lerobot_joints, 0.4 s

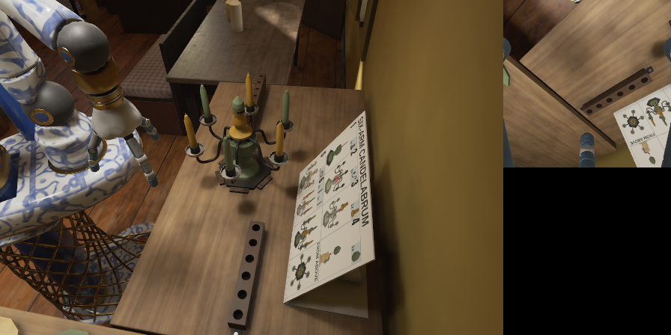R joints 17 -8 -38 124 -6 63 -39, 214 -261 1068, 0 0 -100, 97 -23 0, 142, tips 0 -82 147, 71 41 147, -71 41 147. Torso joints 537. Base. Camera 265 -824 1551, 25 64 -72, 91 -41 -5
{"j1.pos": 17.5, "j2.pos": -8.5, "j3.pos": -38.2, "j4.pos": 123.9, "j5.pos": -6.1, "j6.pos": 62.7, "j7.pos": -39.1, "grip.pos": 100, "thumb_x.pos": 0.0, "thumb_y.pos": -82.1, "thumb_z.pos": 146.6, "index_x.pos": 70.9, "index_y.pos": 41.0, "index_z.pos": 146.5, "middle_x.pos": -70.9, "middle_y.pos": 41.1, "middle_z.pos": 146.5, "t1.pos": 537.5, "forward.pos": 0.0, "left.pos": 0.0, "turn_left.pos": 0.0}

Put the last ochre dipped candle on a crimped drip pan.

{"j1.pos": 17.6, "j2.pos": -8.4, "j3.pos": -38.2, "j4.pos": 123.9, "j5.pos": -6.5, "j6.pos": 63.0, "j7.pos": -38.9, "grip.pos": 100, "thumb_x.pos": 0.0, "thumb_y.pos": -82.4, "thumb_z.pos": 147.0, "index_x.pos": 71.0, "index_y.pos": 41.2, "index_z.pos": 146.4, "middle_x.pos": -70.9, "middle_y.pos": 40.6, "middle_z.pos": 146.1, "t1.pos": 537.5, "forward.pos": 0.0, "left.pos": 0.0, "turn_left.pos": 0.0}
